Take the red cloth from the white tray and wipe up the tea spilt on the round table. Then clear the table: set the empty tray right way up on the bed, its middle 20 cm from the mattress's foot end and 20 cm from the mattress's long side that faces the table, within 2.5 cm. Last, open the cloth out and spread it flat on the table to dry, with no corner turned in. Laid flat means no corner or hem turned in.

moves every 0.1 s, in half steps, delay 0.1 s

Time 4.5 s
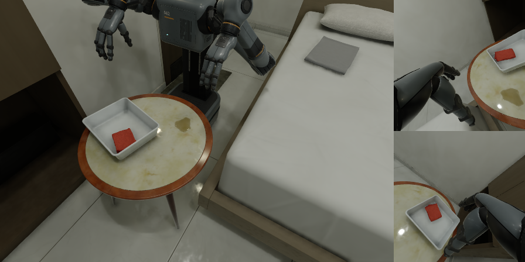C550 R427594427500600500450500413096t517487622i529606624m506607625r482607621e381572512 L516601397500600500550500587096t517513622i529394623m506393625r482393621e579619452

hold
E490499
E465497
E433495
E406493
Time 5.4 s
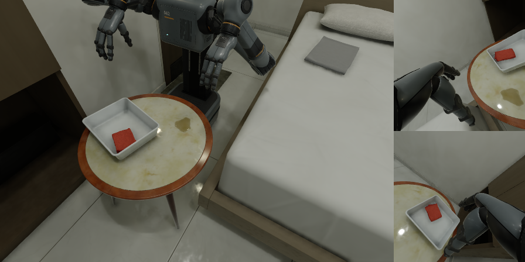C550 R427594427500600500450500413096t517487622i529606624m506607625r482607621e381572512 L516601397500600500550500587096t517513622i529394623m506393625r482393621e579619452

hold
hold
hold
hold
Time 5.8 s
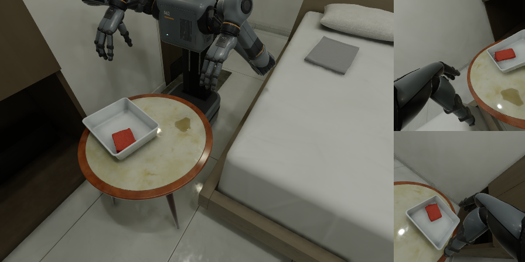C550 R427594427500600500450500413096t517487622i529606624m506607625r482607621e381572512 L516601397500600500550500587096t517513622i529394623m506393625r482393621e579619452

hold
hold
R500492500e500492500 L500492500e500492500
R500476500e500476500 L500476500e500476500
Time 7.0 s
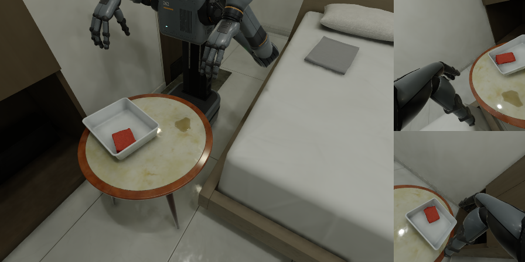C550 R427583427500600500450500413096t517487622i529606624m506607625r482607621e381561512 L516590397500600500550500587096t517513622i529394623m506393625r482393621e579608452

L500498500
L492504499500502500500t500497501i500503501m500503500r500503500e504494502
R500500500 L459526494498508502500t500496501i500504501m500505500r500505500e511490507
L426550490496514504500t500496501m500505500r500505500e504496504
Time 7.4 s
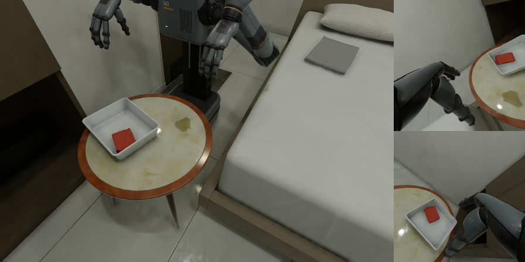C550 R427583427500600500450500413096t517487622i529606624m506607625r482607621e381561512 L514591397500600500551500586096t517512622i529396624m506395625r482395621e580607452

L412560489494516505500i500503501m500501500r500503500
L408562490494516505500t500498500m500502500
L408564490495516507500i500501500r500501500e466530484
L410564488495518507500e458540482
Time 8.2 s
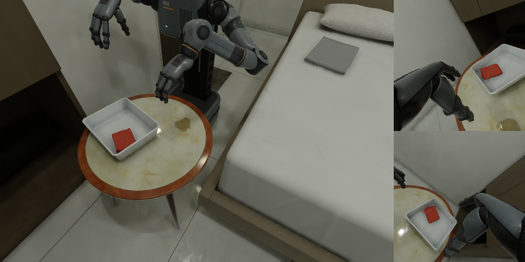C550 R427583427500600500450500413096t517487622i529606624m506607625r482607621e381561512 L476617393492600495570509571091t517507623i529399625m506399625r483399621e569615447

L408562488493518507500
L408562490493518507500
L410562490494516505500
L410560488495516507500
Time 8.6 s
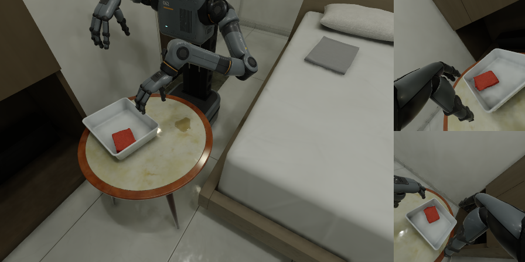C550 R427583427500600500450500413096t517487622i529606624m506607625r482607621e381561512 L456631391488599492578514561091t517507623i529399625m506399625r483399621e558621445

L410562488495518507500
L410562490495516507500
L416564489494512505500
L424566488496510504500
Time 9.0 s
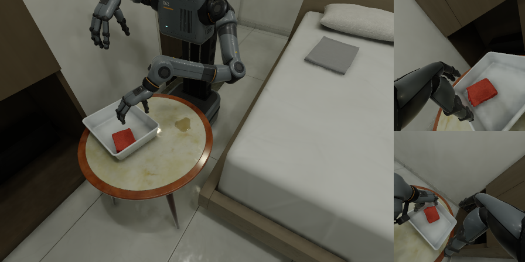C550 R427583427500600500450500413096t517487622i529606624m506607625r482607621e381561512 L437644389483598491584519550091t517507623i529399625m506399625r483399621e545625443

L434568485
L446564486498502502500
L467540493
hold
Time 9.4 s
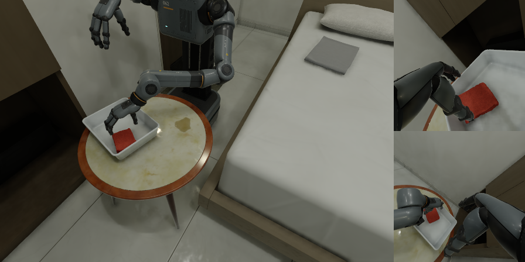C550 R427583427500600500450500413096t517487622i529606624m506607625r482607621e381561512 L424658386482598491586520547091t517507623i529399625m506399625r483399621e533628444

hold
hold
L500522498
L500546498
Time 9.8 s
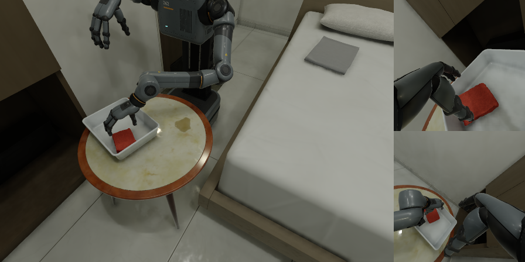C550 R427583427500600500450500413096t517487622i529606624m506607625r482607621e381561512 L423658386481598490586521547091t517507623i529399625m506399625r483399621e531628444

L500556500
L502554500
L500552500
L500550500
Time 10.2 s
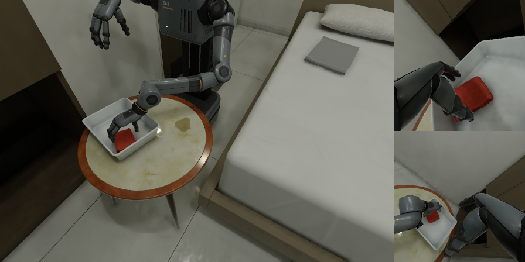C550 R427583427500600500450500413096t517487622i529606624m506607625r482607621e381561512 L424670386482598490586521547091t517507623i529399625m506399625r483399621e531631446

L500532500
hold
hold
hold
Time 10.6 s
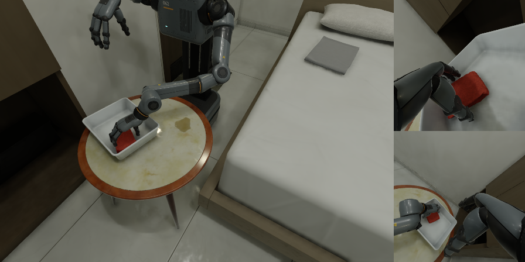C550 R427583427500600500450500413096t517487622i529606624m506607625r482607621e381561512 L424676386482598490586521547091t517507623i529399625m506399625r483399621e530633448

hold
hold
L500504500
L500508500
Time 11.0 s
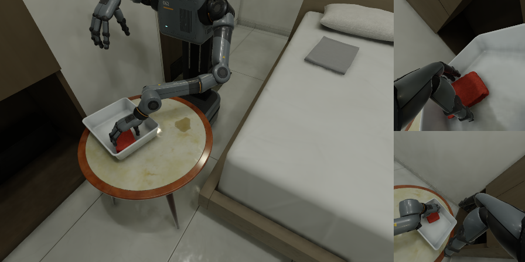C550 R427583427500600500450500413096t517487622i529606624m506607625r482607621e381561512 L423676386482598490586521547091t517507623i529399625m506399625r483399621e530633448

L500510500
L500510500
L500510502
L500500500t500500501
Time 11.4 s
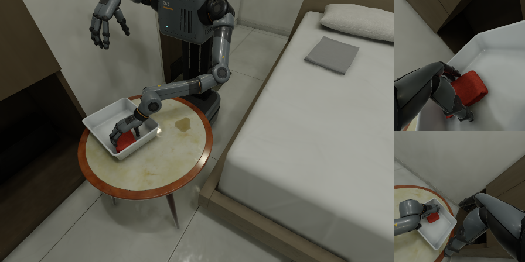C550 R427583427500600500450500413096t517487622i529606624m506607625r482607621e381561512 L423678386481598490586521547092t517507623i529399625m506399625r483399621e529633448

L502500500
hold
hold
hold
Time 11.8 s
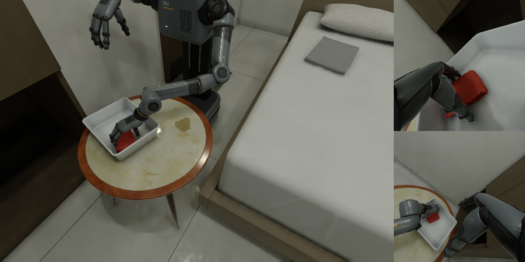C550 R427583427500600500450500413096t517487622i529606624m506607625r482607621e381561512 L423678386482598490586521547091t517507624i529399625m506399625r483399621e529633448

hold
Lt500497500i500504500m500503500r500503500
Lt500495500i499505500m500505500r500505500
L500500500498498500500i500505500m500505500r500505500
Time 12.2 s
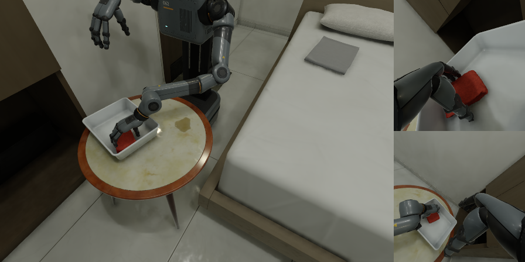C550 R427583427500600500450500413096t517487622i529606624m506607625r482607621e381561512 L424678386482598490586521547089t517506624i528402625m506401625r483401621e529634448

L500502500t500496500i500505500m500505500r500505500
L500502500500500500500t500496500i500505500m500505500r500505500
L500504500t500495500i500505500m500505500r500505500
Lt500495500i500505500m500505500r500505500
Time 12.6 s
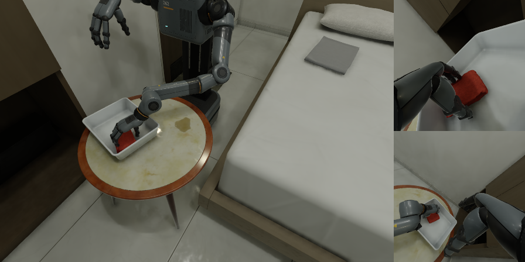C550 R427583427500600500450500413096t517487622i529606624m506607625r482607621e381561512 L424677386482598490586521547078t517501624i528408625m506407624r483407621e529634448

Lt500495500i500505500m500505500r500505500
Lt500494500i500505500m500505500r500505500
L498504500t500494500i500505500m500505500r500505500
Lt500494500i500505500m500505500r500505500
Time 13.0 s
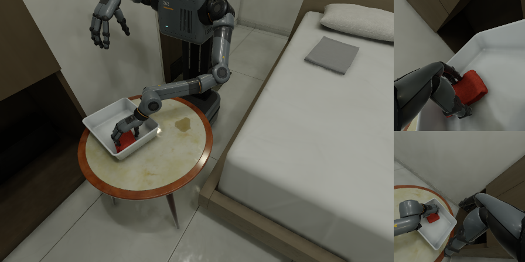C550 R427583427500600500450500413096t517487622i529606624m506607625r482607621e381561512 L424678386482598490586521547067t517497623i527414625m506413625r484413621e529634448

L500504500t500494500i500505500m500505500r500505500
L500504500t500494500i500505500m500505500r500505500
L500504500t500494500i500505500m500505500r500505500
L500506500t500494500i500505500m500505500r500505500
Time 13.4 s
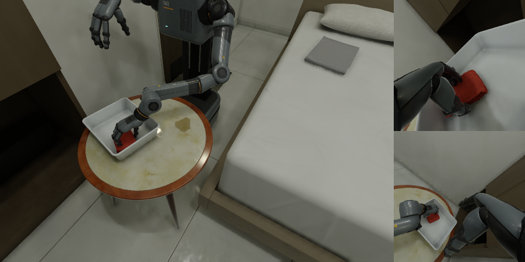C550 R427583427500600500450500413096t517487622i529606624m506607625r482607621e381561512 L424678386482598490586521547055t517491623i527420625m506419625r484419621e529634449

Lt500494500i500505500m500505500r500505500
L500506500i500505500m500505500r500505500
L500508500t500495500i500505500m500505500r500505500
Lt500495500i500505500m500505500r500505500
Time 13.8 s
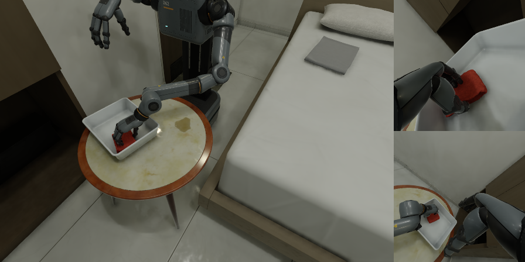C550 R427583427500600500450500413096t517487622i529606624m506607625r482607621e381561512 L424678386482598490586521547045t516487623i526426625m506425625r485425621e529634449

Li500505500m500505500r500505500
L500508498t501495500i500505500m500505500r500505500
Lt501495500i500505500m500505500r500505500
L500510500i500505500m500505500r500505500
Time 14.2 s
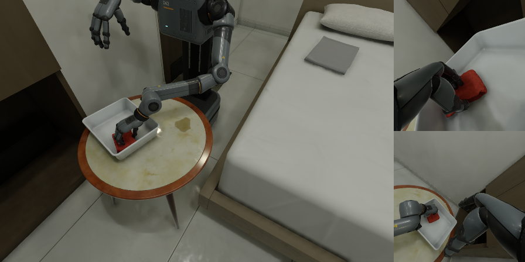C550 R427583427500600500450500413096t517487622i529606624m506607625r482607621e381561512 L424678386482598490586521547035t517483623i525432625m506431625r485431621e529634449

Lt500495500i499505500m500505500r500505500
Li499506500m500505500r500505500
L500508500t500495501i499506500m500506500r500505500
Lt500495501i499506500m500506500r500505500
